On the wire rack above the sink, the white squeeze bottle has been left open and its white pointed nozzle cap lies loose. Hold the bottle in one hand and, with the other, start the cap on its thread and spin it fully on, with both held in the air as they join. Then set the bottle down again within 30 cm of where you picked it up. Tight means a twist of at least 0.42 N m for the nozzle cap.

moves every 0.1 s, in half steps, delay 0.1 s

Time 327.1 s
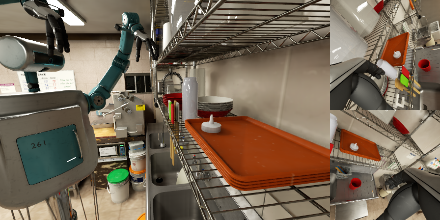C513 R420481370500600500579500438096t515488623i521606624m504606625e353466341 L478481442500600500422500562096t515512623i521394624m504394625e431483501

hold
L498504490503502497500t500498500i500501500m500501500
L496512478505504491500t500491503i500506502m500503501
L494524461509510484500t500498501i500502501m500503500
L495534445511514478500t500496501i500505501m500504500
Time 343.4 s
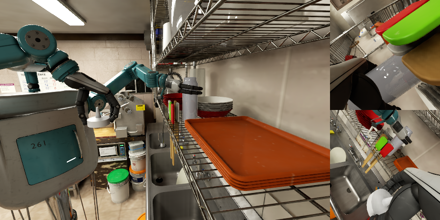C513 R451531357500600500591500542055t515510624i521580625m504581625e373504307 L534518411598517504495500600059t515492625i521417626m504419626e451494495

Lt500496500i500505500m500505500
Lt500496500i500505500m500505500
Lt500496500i500505500m500505500
Lt500496500i500506500m500505500
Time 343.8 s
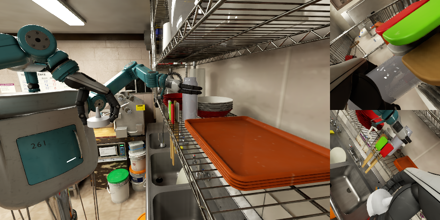C513 R451531357500600500591500542055t515510624i521580625m504581625e373504307 L534518411598517504495500600049t515488625i521423626m504426625e451494495

Lt500501500i500501500m500505500
Lt500501500i500499500m500505500
Lm500505500
Lm500505500
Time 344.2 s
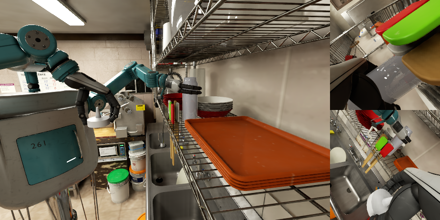C513 R451531357500600500591500542055t515510624i521580625m504581625e373504307 L534518411598517504495500600045t515488625i521424626m504432626e451494495

Lm500505500
Lm500506500
Lt500498500i500502500m500501500
Lt501483498i500510498m500504498
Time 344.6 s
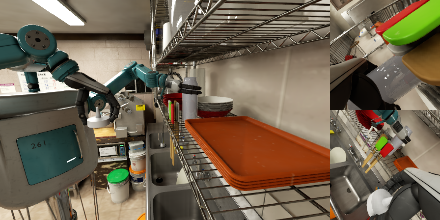C513 R451531357500600500591500542055t515510624i521580625m504581625e373504307 L534518411598517504495500600043t515489625i521424626m504437626e451494495

Rt502522497i499485498 Lt502469494i499519496m500507496
L501496498t503461489i499523493m500512494
R495502503 L504480495498504499500t503465490
R490502505500502500500 L505464491500508497500t502468491
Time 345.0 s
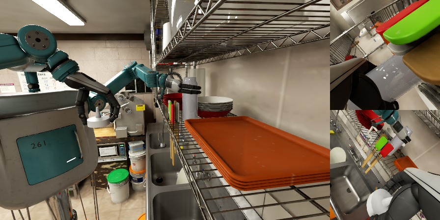C513 R451531357500600500591500542055t515510624i521579625m504580625e373504307 L534518411598517504496500600032t516481623i521429624m504438624e451493495

R485504508 L507456482498514496500m501511495
R482504511500504500500 L508458473497520495500
R478504513 L506466460498526493500
R477506514498504499500 L499474452498530493500
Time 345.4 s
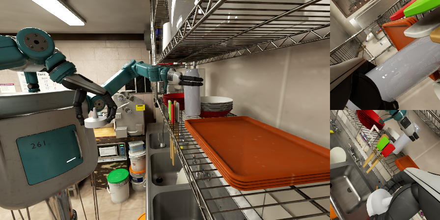C513 R447532359500600500592500540055t515510624i521579625m504580625e371503306 L536509406599514492508501600032t516481623i521429624m504438624e451491493

R474508517498504499500 L482482445497532495500
R470508519500506500500 L462486443497532495500
R466508521500506500500 L441492440498534496500
R466508521500506500500 L423498439500536500500
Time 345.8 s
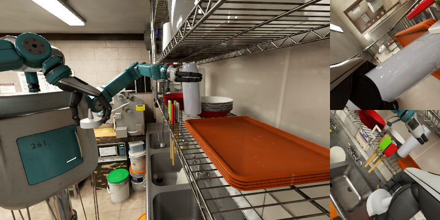C513 R442534363501600499593500537055t515510624i521579625m504580625e368502305 L531505393595510470530502595032t515481623i521429623m504438624e454494492

R467508519500504500500 L415506445502538501500
R470508519500504500500 L416516453502538501500
R473506519500504500500e487484499 L421524466503538503500
R477506517500504500500 L426532475506538502500
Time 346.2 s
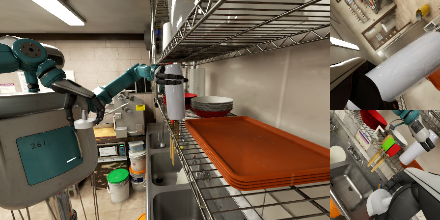C513 R435536367501600499594499533055t515510624i521579625m504580625e366500304 L512507381583511446555502584032t515481623i521429623m504438624e456497492

R477506514500504500500 L429538484506538500500
R478506513500504500500 L434546488504538501500
R482504511 L437554490506538502500
R484504510500502500500 L437562490504538501500
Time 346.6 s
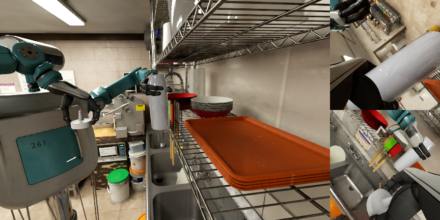C513 R430537370501600499595499531055t515510624i521579625m504580625e364498304 L497516377565514425575500566032t515481623i521429623m504438624e458502494

R488504508500502500500 L437570487503538500500
R489504506500502500500 L435576486503538500500
R490502505500502500500 L432578486503536500500
R492502503 L430576486502534501500
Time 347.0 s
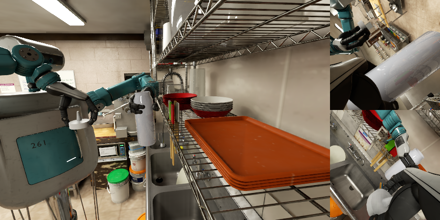C513 R428538372502600499596499529055t515510624i521579625m504580625e363497304 L482531374543516411590498543032t515481623i521429623m504438624e462510494

L425574485502532501500
R499500502 L422572486502532501500
L420566486502530501500
L417560486502528501500
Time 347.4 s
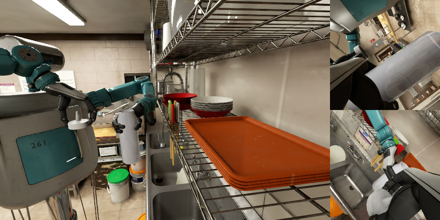C513 R427538372502600499596499529055t515510624i521579625m504580625e363496304 L465547371521517404598498521032t515481623i521429623m504438624e467516489

L410554485500526503500e520498456
L405546484500524503500e519486445
L404534483502520501500e516478442
L407522482500516500500e513478442
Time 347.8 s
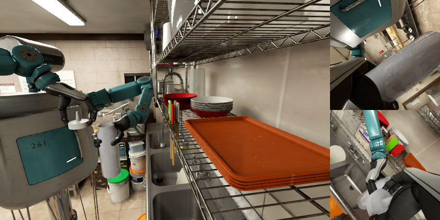C513 R427538372502600499596499529055t515510624i521579625m504580625e363496304 L446557367503517401600500503032t515481623i521429623m504438624e471516480

L421512484500512500500e509484447
L437504487500508500500e507490458
L455500490e505494473
L468498494501504498500
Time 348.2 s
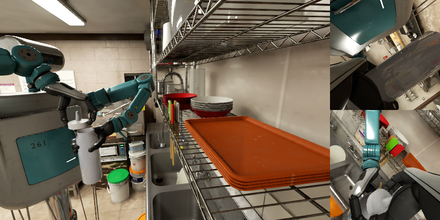C513 R427538372502600499596499529055t515510624i521579625m504580625e363496304 L430559364495517402600500495032t515481623i521429623m504438624e474513470

hold
L496498499
hold
hold
R502506504489500501500 L500500500t501468492i500519496
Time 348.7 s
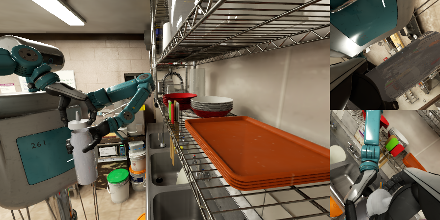C513 R427538372502600499596499529055t515510624i521579625m504580625e363496304 L427559363494517402600499494032t515481623i521429623m504438624e474512467

R503512505479500500500
R503514508473500500500
R503516508475502502500
R503514505484502500500
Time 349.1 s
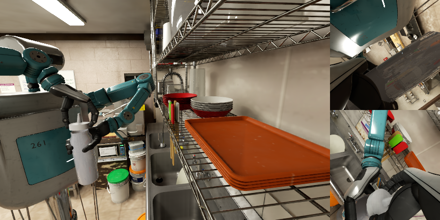C513 R427540373501599484596504529055t515510624i521579625m504580625e366493309 L427559363494517402600499494032t514481623i522429624m505438624e474512467

R500514500494500500500
R498510493500498500500
R498504487506500500500t500522497
R499500486520500499500
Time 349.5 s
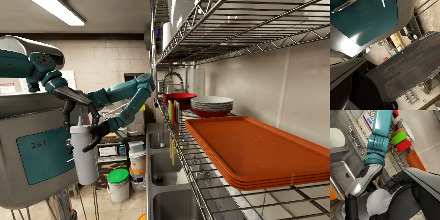C513 R427543372501598480596505528055t516510624i521579625m504580625e368492312 L427559363494518402600499494032t514481623i522429624m505438624e474512467

R501500487530500499500
R499504492525500498500
R498510496515500498500 L499498502499500502500t504468491i498520495m500512495
R500510500
